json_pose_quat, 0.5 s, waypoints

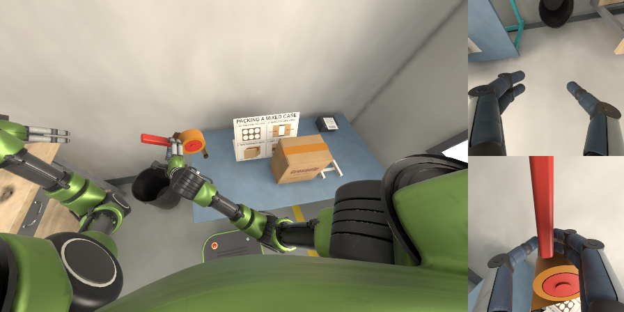R 506 178 441, 99 17 -2, 12 -61 78, 16, tips 0 -17 145, 12 16 146, -12 15 146. L 510 518 560, 53 -6 -84, 22 97 6, 66, tips 0 42 146, 12 -41 147, -12 -41 147. Base. Camera 100 -9 958, 51 -9 -86, -17 -99 0
{"right": {"position": [0.506, 0.178, 0.441], "rotation": [0.249, 0.613, 0.365, 0.655], "gripper": 0.016, "thumb": [0.000, -0.017, 0.145], "index": [0.012, 0.016, 0.146], "middle": [-0.012, 0.015, 0.146]}, "left": {"position": [0.510, 0.518, 0.560], "rotation": [0.280, 0.113, 0.953, 0.000], "gripper": 0.066, "thumb": [0.000, 0.042, 0.146], "index": [0.012, -0.041, 0.147], "middle": [-0.012, -0.041, 0.147]}, "base": [0.000, 0.000, 0.000]}

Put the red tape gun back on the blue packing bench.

{"right": {"position": [0.559, 0.150, 0.403], "rotation": [0.283, 0.452, 0.600, 0.597], "gripper": 0.001, "thumb": [0.000, 0.006, 0.134], "index": [0.012, -0.002, 0.139], "middle": [-0.012, 0.000, 0.140]}, "left": {"position": [0.511, 0.518, 0.560], "thumb": [0.000, 0.043, 0.146], "index": [0.012, -0.042, 0.147], "middle": [-0.012, -0.041, 0.146]}}
